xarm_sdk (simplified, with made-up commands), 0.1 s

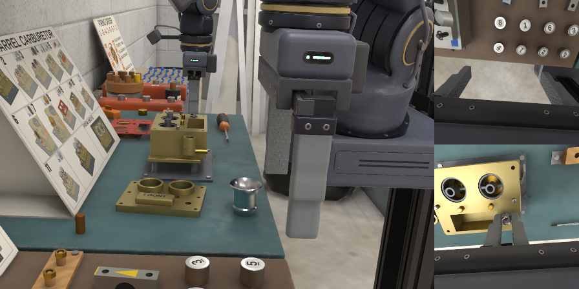R 345 -76 897, 0 0 -100, -1 -100 0, 14. L 260 587 988, 0 0 -100, 0 -100 0, 110. Base. Camera 331 936 1128, -4 -95 -30, -100 3 5
right.set_servo_cartesian([345.3, -76.1, 896.9, 180.0, 0.0, -0.3])
right.set_gripper_position(111)
left.set_servo_cartesian([260.3, 587.3, 988.4, 179.9, 0.1, 0.0])
left.set_gripper_position(850)
base.move(0.0, 0.0, 0.0)

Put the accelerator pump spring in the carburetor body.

right.set_servo_cartesian([345.1, -75.9, 894.7, 180.0, 0.0, -0.3])
right.set_gripper_position(81)
left.set_servo_cartesian([260.3, 587.1, 988.5, 180.0, 0.1, 0.0])
base.move(0.0, 0.2, 0.0)
